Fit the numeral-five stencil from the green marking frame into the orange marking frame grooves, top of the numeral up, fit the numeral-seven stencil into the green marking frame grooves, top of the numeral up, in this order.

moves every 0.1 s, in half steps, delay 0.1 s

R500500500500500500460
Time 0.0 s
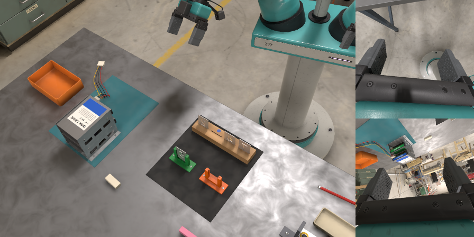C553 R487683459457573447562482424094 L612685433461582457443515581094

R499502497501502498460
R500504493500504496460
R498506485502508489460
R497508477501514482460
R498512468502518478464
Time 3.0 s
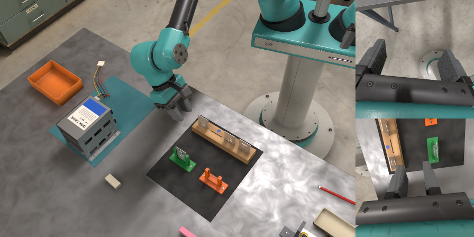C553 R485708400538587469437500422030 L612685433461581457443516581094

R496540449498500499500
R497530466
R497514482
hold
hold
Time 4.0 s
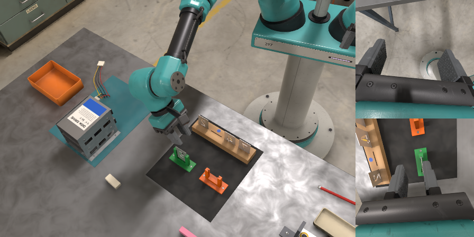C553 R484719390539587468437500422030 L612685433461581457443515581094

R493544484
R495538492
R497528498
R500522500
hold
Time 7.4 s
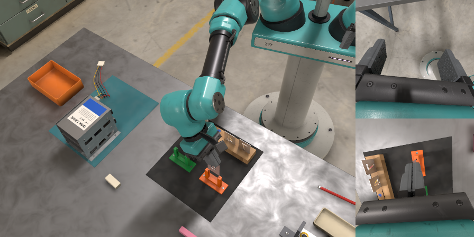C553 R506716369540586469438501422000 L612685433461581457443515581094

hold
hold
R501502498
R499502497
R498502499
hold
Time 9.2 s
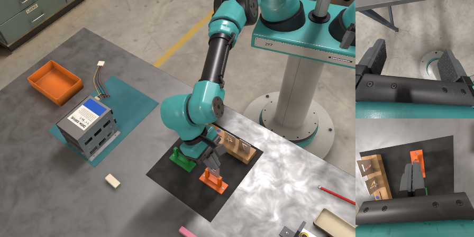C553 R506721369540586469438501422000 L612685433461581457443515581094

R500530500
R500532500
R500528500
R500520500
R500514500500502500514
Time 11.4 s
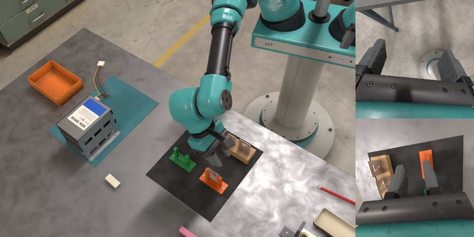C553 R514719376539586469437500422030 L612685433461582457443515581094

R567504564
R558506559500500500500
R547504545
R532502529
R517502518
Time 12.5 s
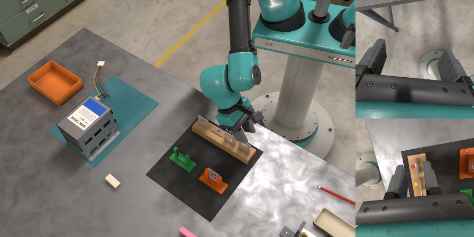C553 R531720392539586468437500422030 L612685433461581457443515581094

R501524498500500500486
R499534497
R498538499
R499532502
R500522500
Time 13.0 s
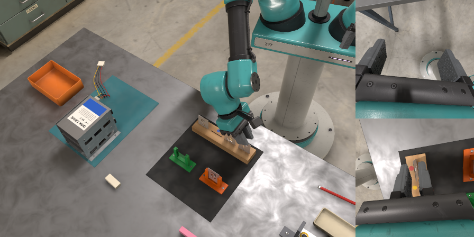C553 R531728392539586468437500422016 L612685433461581457443515581094

R500512500
hold
hold
R500500500500498500484
hold
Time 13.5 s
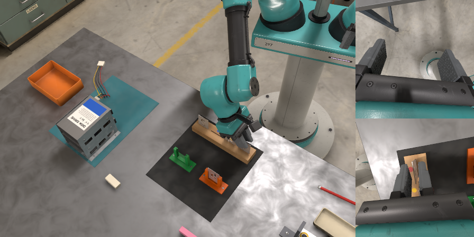C553 R531730392539586468437500422016 L612685433461581457443515581094

hold
hold
hold
hold
R500492500
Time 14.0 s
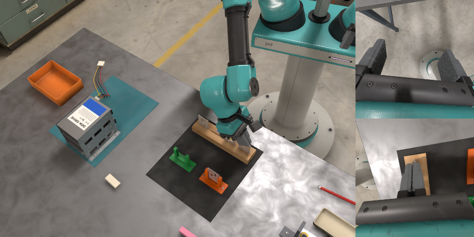C553 R531730392540586469438500422000 L612685433461581457443515581094

R500484500
R500472500
R498462499
R489442498
R475426499
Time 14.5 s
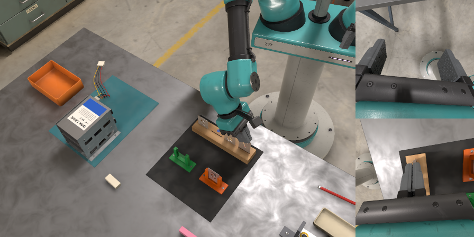C553 R530723392540586469438500422000 L612685433461581457443515581094

R442436495
R414462492
R396482491
R394494490
R390502489
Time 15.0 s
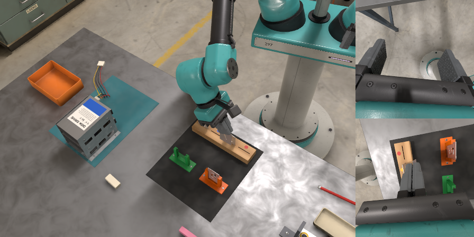C553 R513711391540586469438500422000 L612685433461581457443515581094

R391502490
R402504492500502500500
R418506492
R448518494
R474530496
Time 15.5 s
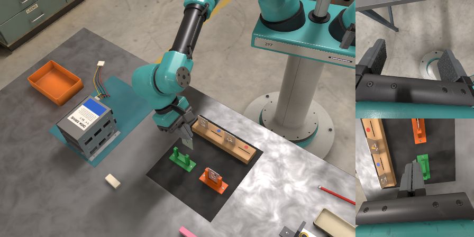C553 R485712388540586469437501422000 L612685433461581457443516581094

R492526498
R498512499
R500506500
hold
R500500500
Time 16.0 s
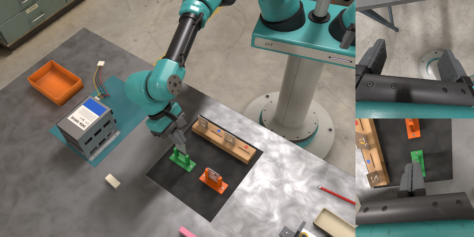C553 R483717388540586468437500422000 L612685433461581457443515581094

hold
hold
R500502500
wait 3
R499502502
R499504502
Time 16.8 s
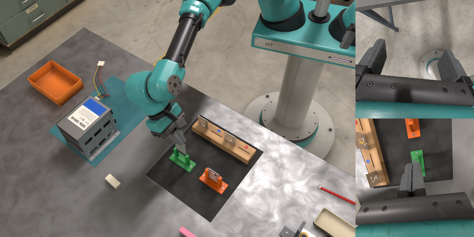C553 R483717388540586468437500422000 L612685433461581457443515581094

hold
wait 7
R500502500
R501502498501500503500
hold
hold
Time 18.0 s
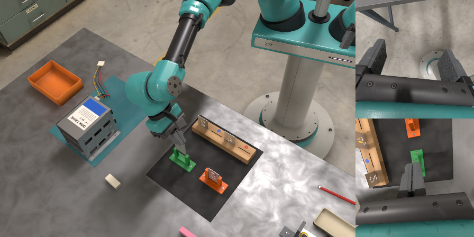C553 R483718388539587469437500422000 L612685433461581457443515581094

hold
R500504500
R500508500
R500508500
R500508500
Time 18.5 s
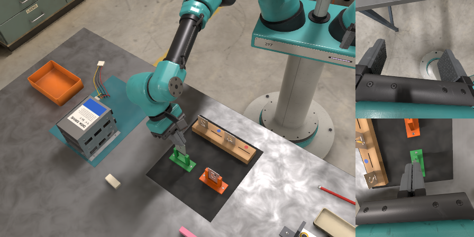C553 R483718388539587469437500422000 L612685433461581457443515581094

hold
hold
hold
R500508500
R500520500
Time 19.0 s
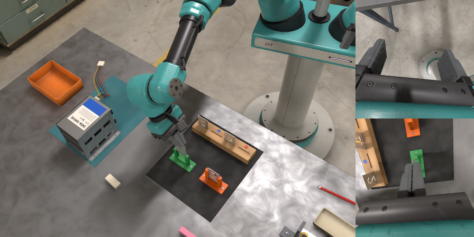C553 R483720388539587469437500422000 L612685433461581457443515581094

R500528500
R498530499
R497530501
R499528502
R500520500
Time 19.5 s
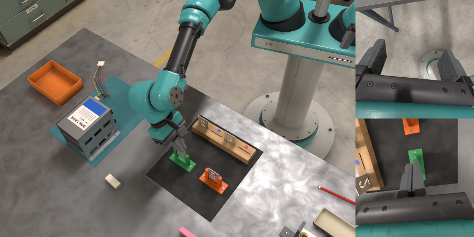C553 R483728388539587469437500422000 L612685433461581457443515581094

R500514500500500500514
hold
R500502500
hold
hold
hold
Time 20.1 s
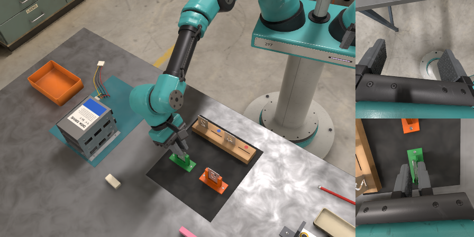C553 R482730388539587469437500422014 L612685433461581457443515581094

R500490500500500500540
R500476500500500500540
R500458500500500500540
R502442504500500500540
R508430517500500500540
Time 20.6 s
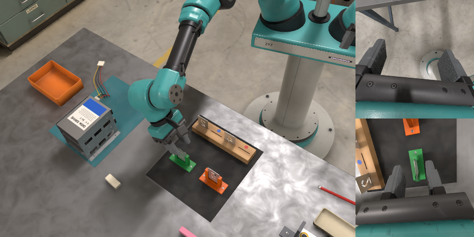C553 R483723388539587469437500422043 L612685433461581457443515581094

R517426534500500500540
R528434554500500500538
R535448566
R533462565
R530470555
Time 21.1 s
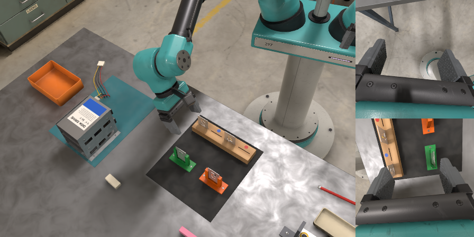C553 R490705402538587468437500422092 L612685433461581457443515581094

R521478539
R513486524
hold
hold
R500500500
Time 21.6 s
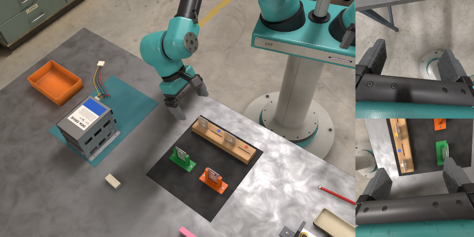C553 R493702408539587469437500422094 L612685433461581457443515581094

hold
hold
hold
hold
hold
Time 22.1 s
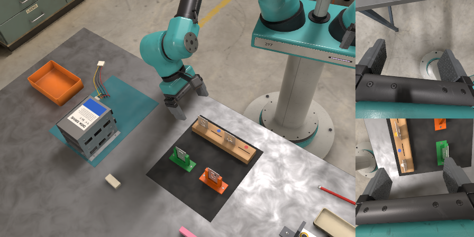C553 R493702408539587469437500422094 L612685433461581457443515581094

hold
hold
hold
hold
hold
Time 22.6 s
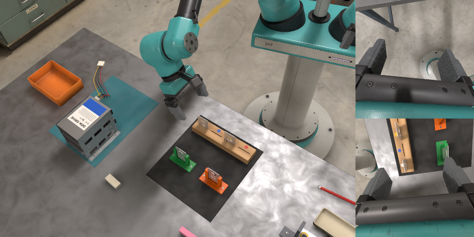C553 R493702408539587469437500422094 L612685433461581457443515581094

done
